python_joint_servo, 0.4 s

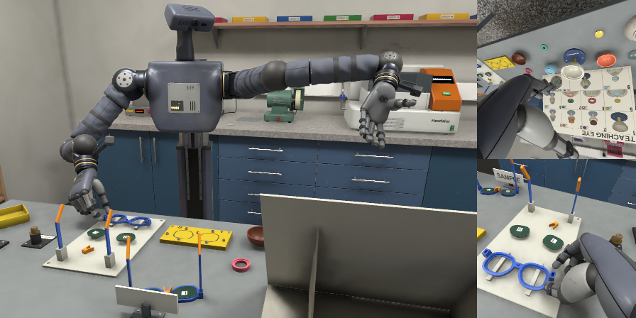R joints 26 37 -30 108 35 -63 59, 574 -161 35, 10 49 -87, 98 -19 0, 12, tips 15 27 125, 15 66 125, 6 44 74, -10 40 66, -21 39 60. L joints 100 15 85 63 133 102 -55, 638 585 308, 99 -2 -15, 14 47 87, 96, tips 15 12 123, 21 -106 124, 4 -106 125, -13 -107 122, -28 -104 102. Torso joints 707. Base. Camera 1429 229 462, -96 -1 -29, -2 100 0
right.servo_j([0.446, 0.643, -0.525, 1.880, 0.608, -1.108, 1.024])
right.gripper.move(0.012)
right.move_thumb(0.015, 0.027, 0.125)
right.move_index(0.015, 0.066, 0.125)
right.move_middle(0.006, 0.044, 0.074)
right.move_ring(-0.010, 0.040, 0.066)
right.move_little(-0.021, 0.039, 0.060)
left.servo_j([1.739, 0.256, 1.492, 1.096, 2.315, 1.789, -0.958])
left.gripper.move(0.096)
left.move_thumb(0.015, 0.012, 0.123)
left.move_index(0.021, -0.106, 0.124)
left.move_middle(0.004, -0.106, 0.125)
left.move_ring(-0.013, -0.107, 0.122)
left.move_little(-0.028, -0.104, 0.102)
torso.move(0.707)
base.move(0.000, 0.000, 0.000)

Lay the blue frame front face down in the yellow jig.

right.servo_j([0.440, 0.642, -0.526, 1.875, 0.604, -1.098, 1.021])
right.gripper.move(0.007)
right.move_thumb(0.015, 0.033, 0.125)
right.move_index(0.015, 0.062, 0.125)
right.move_middle(0.006, 0.044, 0.075)
right.move_ring(-0.010, 0.040, 0.067)
